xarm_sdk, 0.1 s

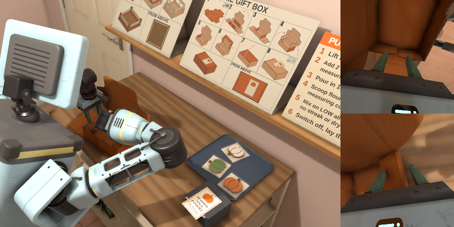R 462 -97 929, 57 6 -82, 0 -100 -8, 65. L 436 122 936, 3 0 -100, -100 0 -3, 48. Base. Camera -116 -842 1815, 58 52 -63, 67 -74 0
right.set_servo_cartesian([461.9, -96.9, 929.0, -174.3, -34.6, -3.5])
right.set_gripper_position(502)
left.set_servo_cartesian([435.6, 121.8, 936.5, -178.4, -0.1, -89.9])
left.set_gripper_position(372)
base.move(0.0, 0.0, 0.0)

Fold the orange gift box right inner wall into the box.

right.set_servo_cartesian([462.4, -99.5, 907.4, -179.1, -37.1, -1.1])
right.set_gripper_position(344)
left.set_servo_cartesian([437.8, 122.4, 924.4, -177.9, 0.2, -89.9])
left.set_gripper_position(370)
base.move(0.0, 0.1, 0.0)
